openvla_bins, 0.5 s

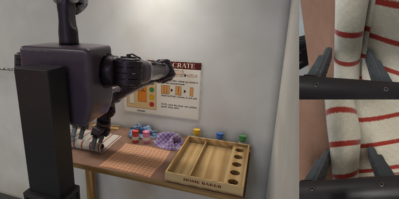R -273 232 1490, -31 87 39, 37 -26 89, 63. L -390 219 1534, -18 96 -21, 32 26 91, 58. Base. Camera 672, 0 -96 -28

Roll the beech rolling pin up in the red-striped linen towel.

128 128 128 128 128 128 146 129 118 127 154 130 119 134 128 128 128
